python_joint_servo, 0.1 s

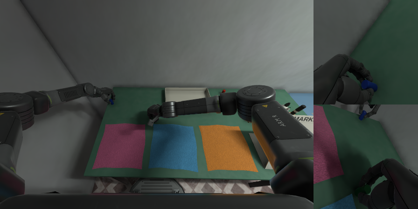R joints 73 19 -112 89 36 -37 60, 456 21 33, 0 0 -100, 75 66 0, 11, tips 15 33 124, 24 57 125, 6 61 125, -10 40 59, -21 40 54. L joints 74 40 -111 55 116 -21 -26, 602 318 34, 0 0 -100, -90 43 0, 11, tips 15 -33 124, 24 -58 125, 6 -59 125, -9 -40 60, -21 -40 54. Torso joints 394. Base. Head 0 52. Camera 69 2 679, 61 0 -79, 0 -100 0
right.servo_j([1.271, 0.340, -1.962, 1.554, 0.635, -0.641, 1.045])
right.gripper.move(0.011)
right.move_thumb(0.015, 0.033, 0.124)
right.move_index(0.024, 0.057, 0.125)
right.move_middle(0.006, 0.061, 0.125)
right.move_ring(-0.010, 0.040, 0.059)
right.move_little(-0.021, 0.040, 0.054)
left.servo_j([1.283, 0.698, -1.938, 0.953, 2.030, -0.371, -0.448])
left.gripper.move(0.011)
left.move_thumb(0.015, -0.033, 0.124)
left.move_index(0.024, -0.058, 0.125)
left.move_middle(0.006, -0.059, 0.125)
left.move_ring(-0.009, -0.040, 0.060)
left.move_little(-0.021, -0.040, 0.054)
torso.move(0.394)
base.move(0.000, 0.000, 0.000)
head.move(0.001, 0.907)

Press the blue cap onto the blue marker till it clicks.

right.servo_j([1.274, 0.341, -1.962, 1.558, 0.637, -0.643, 1.044])
right.gripper.move(0.000)
right.move_thumb(0.017, 0.048, 0.119)
right.move_index(0.022, 0.050, 0.123)
right.move_middle(0.006, 0.055, 0.122)
right.move_ring(-0.010, 0.041, 0.058)
right.move_little(-0.021, 0.040, 0.053)
left.servo_j([1.288, 0.700, -1.942, 0.957, 2.027, -0.371, -0.443])
left.gripper.move(0.000)
left.move_thumb(0.016, -0.047, 0.120)
left.move_index(0.022, -0.050, 0.122)
left.move_middle(0.006, -0.053, 0.122)
left.move_ring(-0.009, -0.040, 0.058)
left.move_little(-0.021, -0.040, 0.053)
